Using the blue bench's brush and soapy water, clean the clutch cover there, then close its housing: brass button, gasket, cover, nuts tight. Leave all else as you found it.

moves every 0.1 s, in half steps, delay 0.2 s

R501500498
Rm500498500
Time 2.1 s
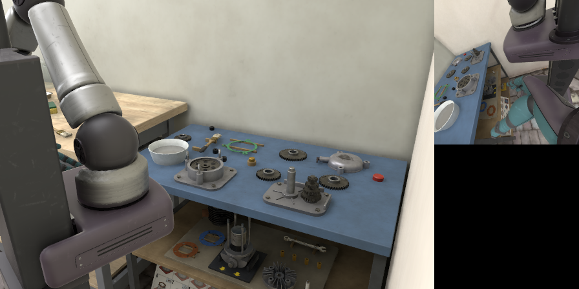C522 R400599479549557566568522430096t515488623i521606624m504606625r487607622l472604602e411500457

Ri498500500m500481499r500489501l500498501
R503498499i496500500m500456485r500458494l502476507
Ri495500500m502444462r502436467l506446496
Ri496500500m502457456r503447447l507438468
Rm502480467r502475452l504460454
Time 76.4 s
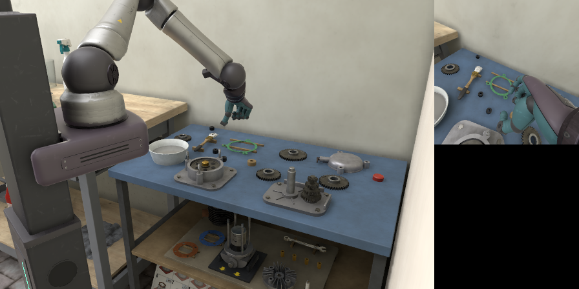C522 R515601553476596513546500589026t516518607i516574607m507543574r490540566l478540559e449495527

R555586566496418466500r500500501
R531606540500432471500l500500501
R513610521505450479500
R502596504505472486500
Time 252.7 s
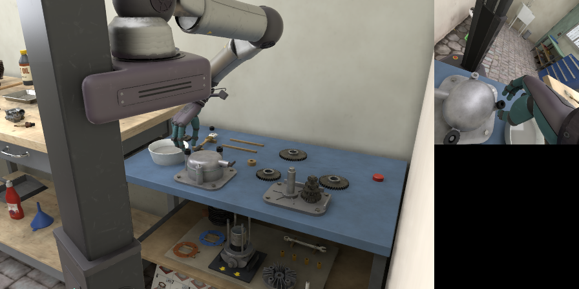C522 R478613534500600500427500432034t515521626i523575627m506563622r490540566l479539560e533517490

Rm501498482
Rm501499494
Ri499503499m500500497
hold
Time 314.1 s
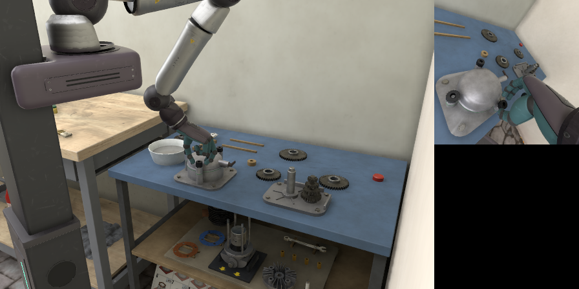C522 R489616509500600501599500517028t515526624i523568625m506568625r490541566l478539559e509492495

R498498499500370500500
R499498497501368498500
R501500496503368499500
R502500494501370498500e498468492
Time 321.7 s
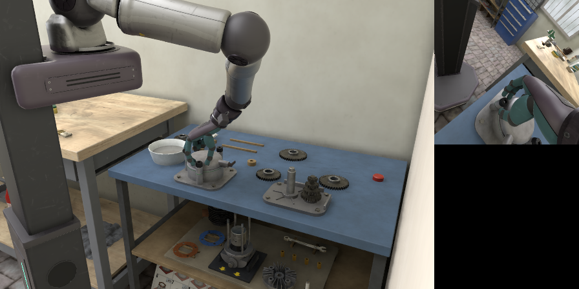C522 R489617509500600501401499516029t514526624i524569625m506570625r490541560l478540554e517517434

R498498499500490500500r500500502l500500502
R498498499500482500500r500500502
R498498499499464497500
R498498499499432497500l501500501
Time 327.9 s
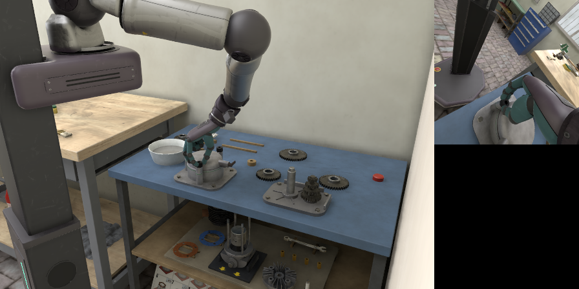C522 R489618509500600500400500495012t511535623i525558623m512565624r490543556l478542551e518517441

R497502505t513536481m502480490
Re498508496
hold
Rt505533482i496484493m505483491
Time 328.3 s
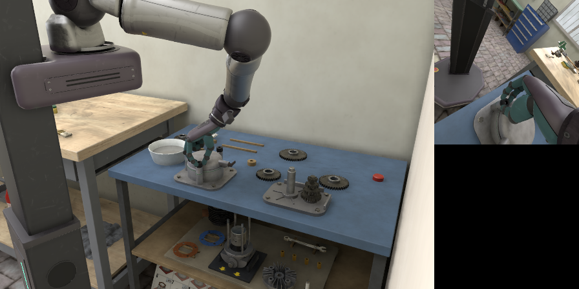C522 R489618508500600500400500499010t514535623i524558624m502562624r490543556l478542551e518516440

Rt494518489i497485494m505484493
R504498505t493517490m504485493
R505492503t493516491
R505486503t492516491i497485494m502485493
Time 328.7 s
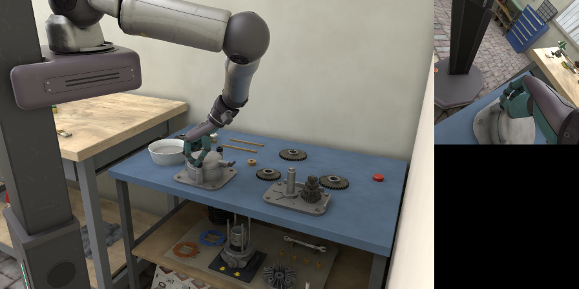C522 R488618508500600500400500499000t528552617i523557623m502558623r490543556l478542551e518518440

R505480503t492513494i497486495m504487494
R507476504t491510495i498487495m504489494
R507478500t493507497i499486495m502490495
R508482496t490483507i502498501m501501501r500497510l501497509
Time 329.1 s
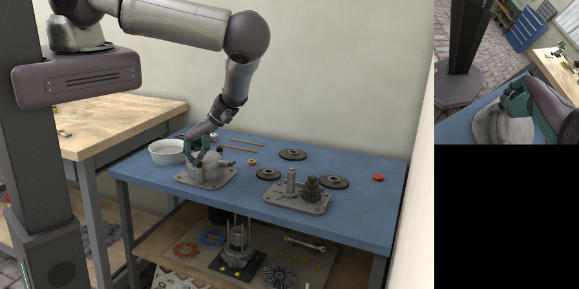C522 R487616509500600500400500499000t526553617i522559625m503555624r490543556l478542551e518517439

hold
Rt491485506
Rr500500502l500500502
Rr500500501l500500501
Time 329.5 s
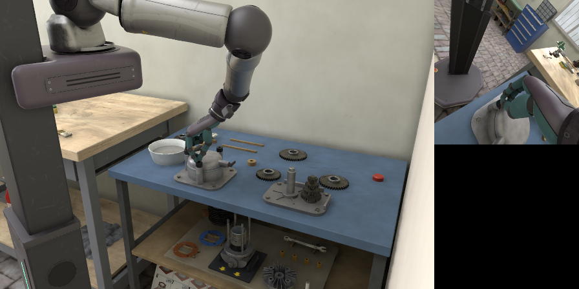C522 R489613509500600500400500500000t518543622i524558626m506554624r490540563l479539557e519515439

hold
hold
Rt500498500i500502500m500502500
Rt500488500i500512500m500512500
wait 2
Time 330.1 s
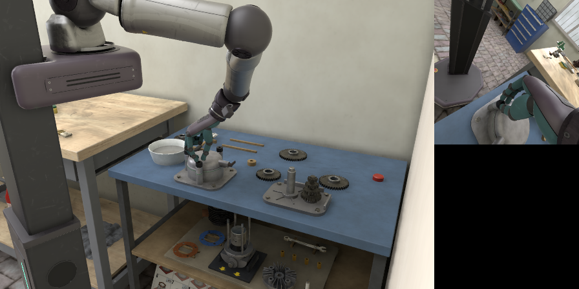C522 R489613509500600500400500500006t515537624i524557626m507557625r490540566l479539560e519514439

hold
hold
hold
hold
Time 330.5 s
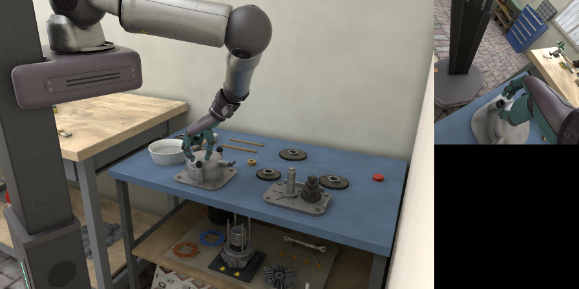C522 R489613509500600500400500500030t515525624i524569626m507569625r490540566l479539560e518514439

hold
Rt499496501i499505501m499496498
Rt499485502i497517502m498483486
Rt500473500i497529500m499476469
Rt500469498i493530497m500479459
Rt501476497i494521496m501492467
Rm501499479
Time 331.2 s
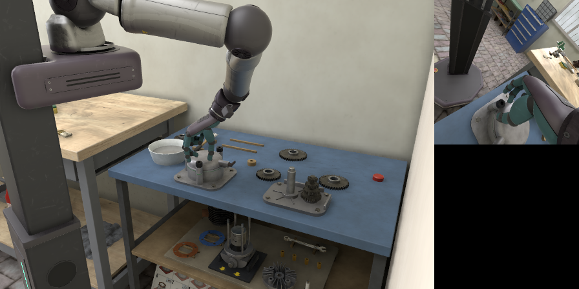C522 R489613509500600500400500500042t514512626i522585628m505553611r490540566l479539560e518514439

Rm501500491
Ri499501500
hold
Rm500500499e506478516
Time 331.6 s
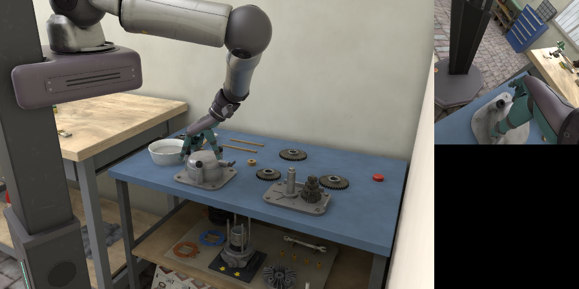C522 R489613509500600500400500500071t515488623i516605624m506544576r490540566l479539560e518514439

Re511456534
Re514438548
Rt500503501i500494502e511440548
R498498499502500501500t500511502i500482502e506458533
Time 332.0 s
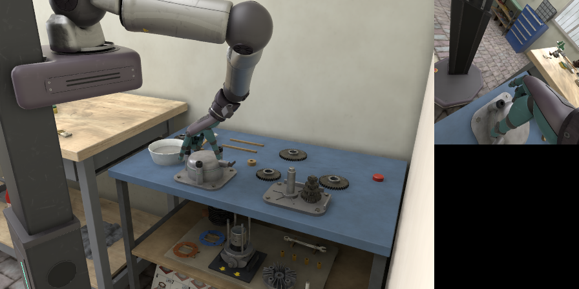C522 R489613509500600500400500500072t515488623i515606624m507543574r490540566l479539560e519511441

R498498499504500501500t500511501
R498498496511500502500t500513500
R499498494516498501500t500510499i500491499
R500500493523498501500t500511500i500489500
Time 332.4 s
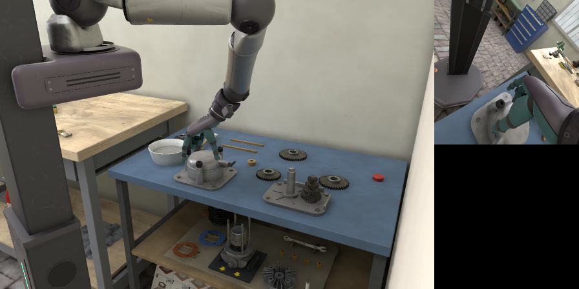C522 R489613509500600501400500500056t516497625i515590626m506543574r490540566l479539560e521503447

R499500494529496500500t500514500i500489500
R497500493534496499500t500513500i500488500
R498500492539496500500t500511500i500495500
R498500492540496501500t500509500i500495500
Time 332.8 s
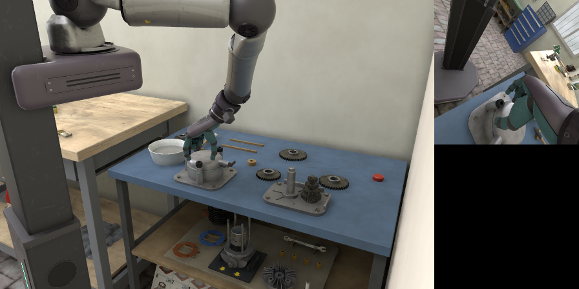C522 R489613509499599513400499499037t515510624i515578626m506543574r490540566l479539560e520505439

R498502492542496502500t499500500i500496499
R498502492544496503500t501512497i502482496m500500498r500500498l500501498
R498502492544496503500t500501500i500499500m499500500r500501500l500501500
R498502492544496503500t501515497i501488497m500500499r500500499l500501498
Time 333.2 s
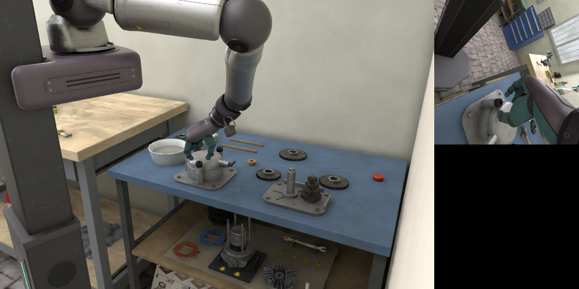C522 R489613509499593535400500496021t515521624i515571625m506543574r490540566l479539560e516511425

R498502492542496502500t499497501i498508502m500500501r500500501l500500501
R497504493539498502500t499498501i499505501
R499502494537498503500
R498504496532498502500
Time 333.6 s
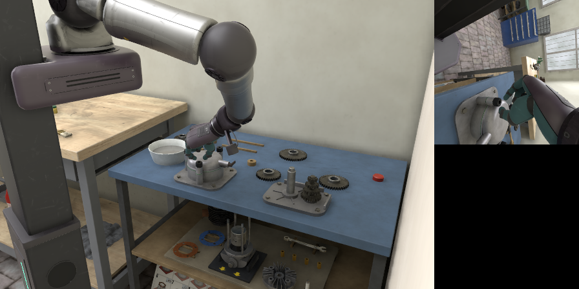C522 R489613508496581558400500494007t516530623i516561623m506543573r490540565l478540559e507521410

R499502497528498502500
R497502498521498502500
R499502497513498502500
R498508499
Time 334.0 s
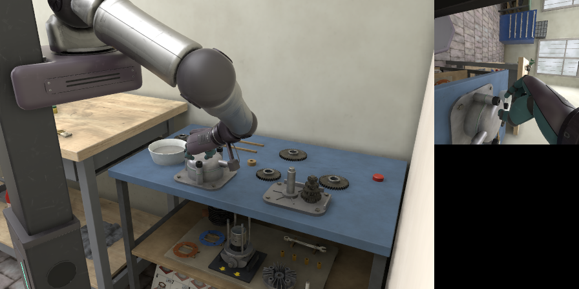C522 R489613508494568573400500492017t515524624i515569625m506543574r490540566l478539560e499531403

R498516499e503502507
R497522501e509498511
R498524499e513496513
R498520499e513494513
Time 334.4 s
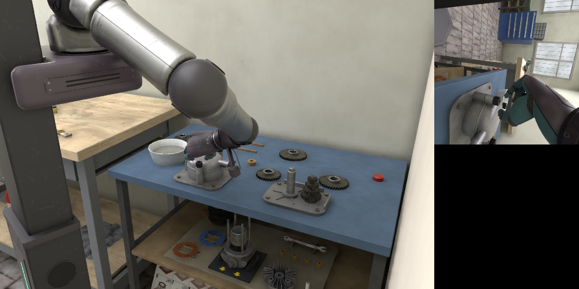C522 R488614508493563577400499491017t515524624i515569625m506543574r490540566l478539560e496534402

R498514499e512492511
R498508499e509492508
Re505496503
hold
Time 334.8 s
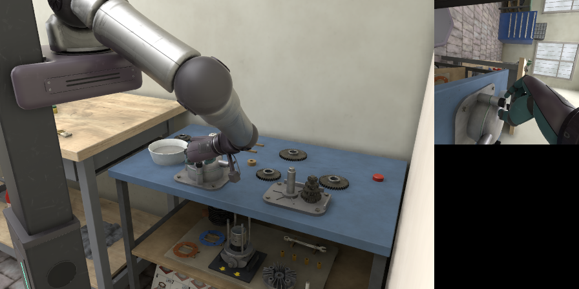C522 R488618508493563577400499491017t515524624i515569625m506543574r490540566l478539560e498533404

hold
R497500501t500506500i500496500
hold
R499500502t500506500i500495500
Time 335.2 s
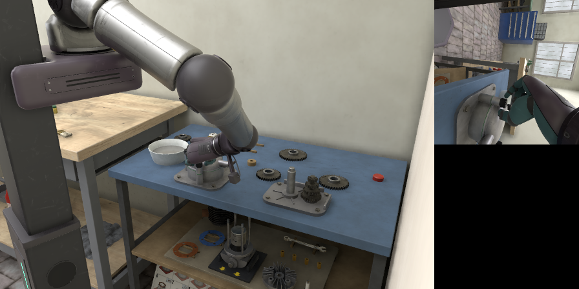C522 R488619508493563577400499491017t515524624i515569625m506543574r490540566l478539560e499532405

R499500502t500505500i500495500
Rt500504500i500495500
Rt500505500i500494500
Rt500506500i500493500
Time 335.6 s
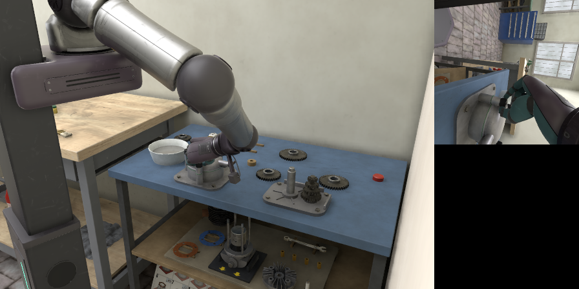C522 R488619508493563577400499491009t515530625i515565626m507543574r490540566l478539560e499532405

Ri501492499
Rt500507499i501491499
Rt500508499i501491499
Rt500508499
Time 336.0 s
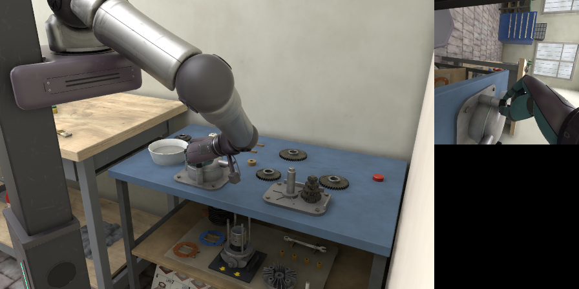C522 R488618506493563577400499491005t515532625i516560626m506544575r490540566l478539560e499532404

Ri501493499
Rt500506499
Rt500505498i501494498
Rt502521491i504478490m500500498r500500498l501500498
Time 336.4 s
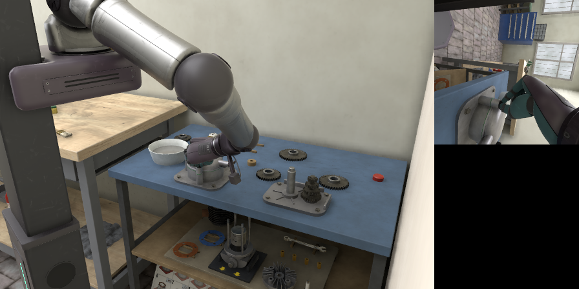C522 R489618505493564577400499491000t516539625i517554626m506544574r490540566l478539560e499531403

Rt504534482i507465479m500500497r500500497
Rt505540477i509461474l501501497
R495506533503500499500t506536479i508465476m500500497r500500497
Rt509522486i503485488m500501498r500500497l501500498
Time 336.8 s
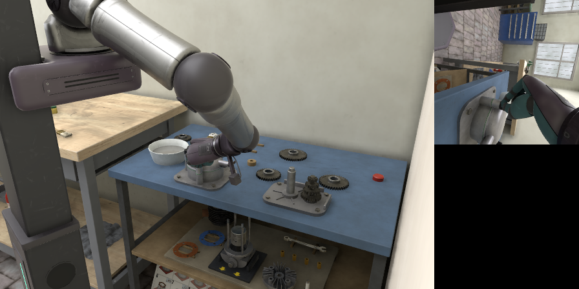C522 R490619504494564576400501492000t511548621i519541621m506544572r490540564l479539558e498531403

R496496499497502505500i500498499m501499500r500500497l500500498
Rt506512492m502500498r500500497l500500498
Rm502499498r500500497l500500498
Ri501496497m502498500l500501498
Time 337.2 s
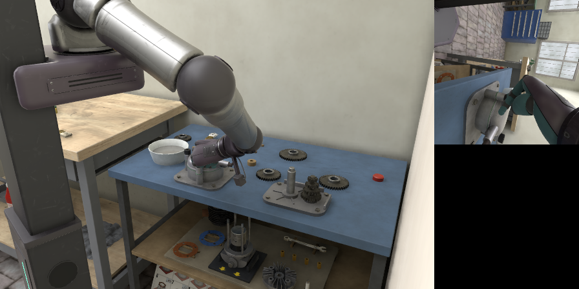C522 R493620506496563578400503493000t513565613i523521609m504549568r490540561l479540556e498532403

Rt506513490i501496497r500501498l500501498
R488500497t506512490i502496498r500501498l500501498
Rt504506494i501502503m501500499r500501497l500501498
Rt503499499i501507506m501501498l500501498
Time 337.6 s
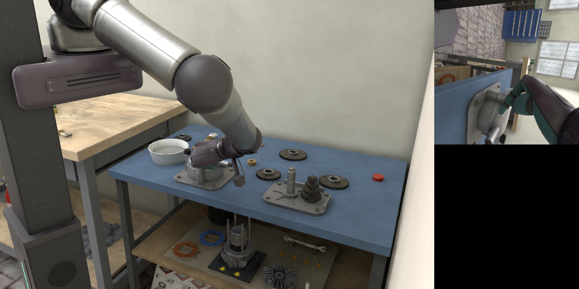C522 R493620506497563577400503493000t512563615i522523610m504551567r491540558l478541553e498532403

Rt502492503i501511507m501502498r499501497l500501498
Rt501485505i500516508l500501498
Rt503501498i504500501m501498500r499502500
Rt503511492i506488493m501497500l501499500
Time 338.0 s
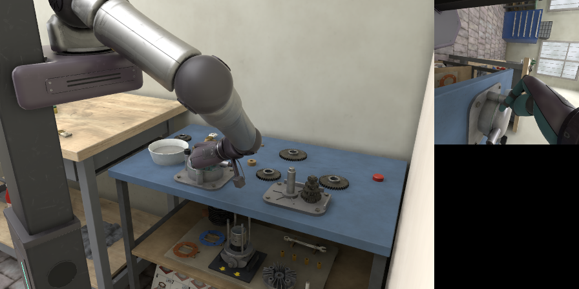C522 R493621505497564577400504493000t511560615i520530616m504552566r491541555l477542551e498532403

R498482499t501505496i503492496m501496502r500501503l502498503
R493474493t501481505i501523508m501495506r500499507l502497505
R500478486499498504500t497464509i499535510m500497505r500498506l501499506
R502472487500496507500t498465507i499539510m500497506r500498508l500498507
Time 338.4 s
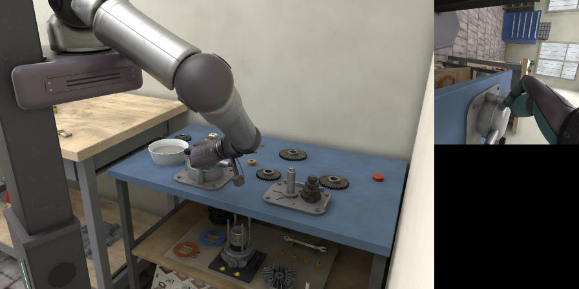C522 R492620504496564577400503492000t510559614i520531617m506549567r490542556l478541551e498532403

R502468494t501476503i501527505
R499470502t504490501i500510500m500498503r500500504
R493480510t505498501m500499501
R487490515i498499499r500500501
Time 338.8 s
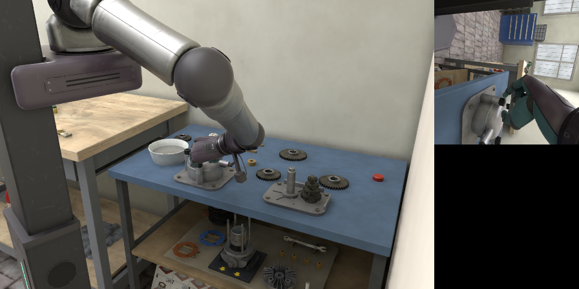C522 R492615503493564576400500490020t508523622i519571628m506545574r490540565l478539559e498529402

R482496519t503501501
R479498520t502501501i498499499
R479500517i498499499
R482500517t501501501
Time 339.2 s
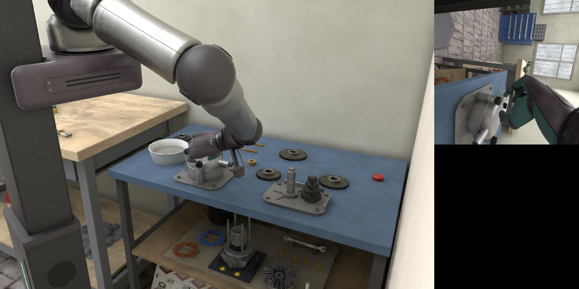C522 R490613505492564577400500490020t513522623i518571627m506544574r490540566l478539559e499528402

R487500513
R489498509
Ri499500500
Rt501501500
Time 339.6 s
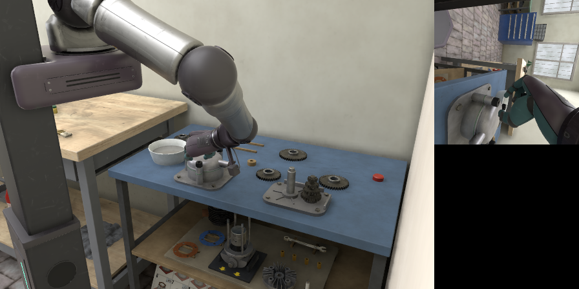C522 R488614508492564576400500490019t514523624i516570626m506544574r490540566l478539559e500529403

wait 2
R503502502502500501500
R507506504503502499500
R507512504
R503518502
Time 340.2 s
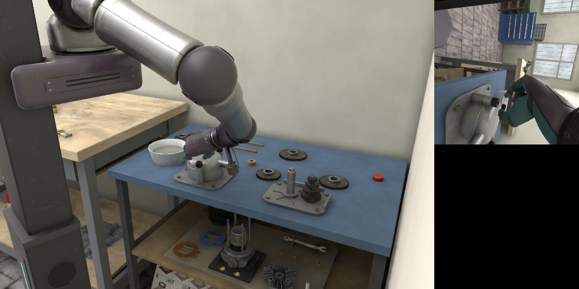C522 R487614508492564577400500490018t515524624i515570626m506544574r490540566l478539559e500529404

R500520500
R498522499
R497518501
R500512500
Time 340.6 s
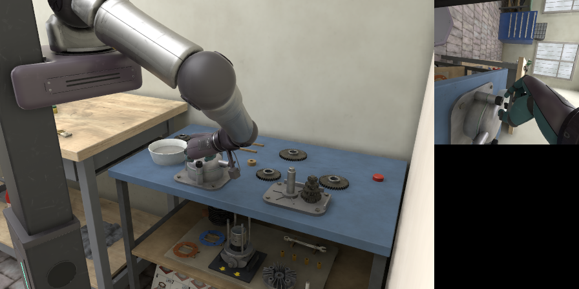C522 R488616509493563577400500491018t515524624i515570626m506544574r490540566l478539559e499531405

R500506500
hold
hold
hold
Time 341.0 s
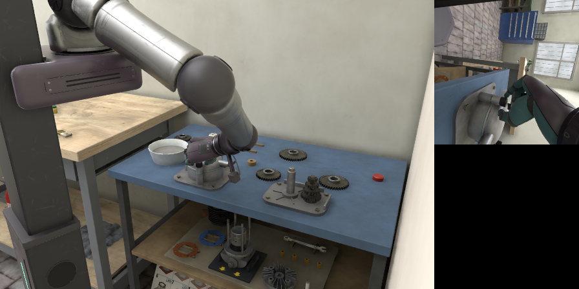C522 R489619509493563577400500491018t515524624i515570626m506544574r490540566l478539559e499533405

Rt500503501i500493500
hold
R497498498t500504501i500493500
Rt500505500i500493500
Rt500506500i500498500
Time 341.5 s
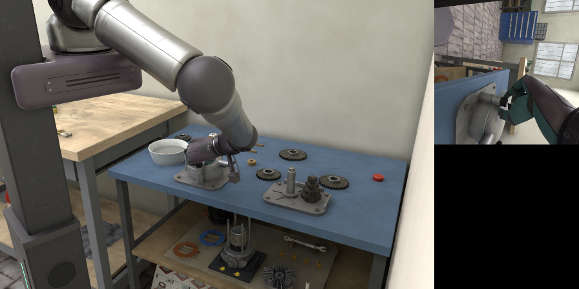C522 R488619509493563577400500491014t515526625i515565626m506544574r490540566l478539559e499533405

Rt500506499
R500500500t500502499i501493498
Rt501509497i502484496m500499498r500500499l501501499
Rt502517494i504476491m500500497r500500497l501501497
Rt503523492i505472489
